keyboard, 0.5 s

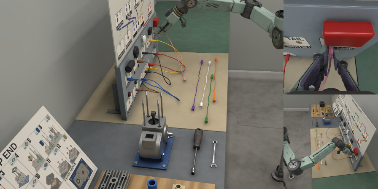R 48 639 1730, -67 72 15, 21 0 98, 11. Base. Camera 812, -4 52 86, 100 8 0

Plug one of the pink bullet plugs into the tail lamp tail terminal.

> d1 r1 z10
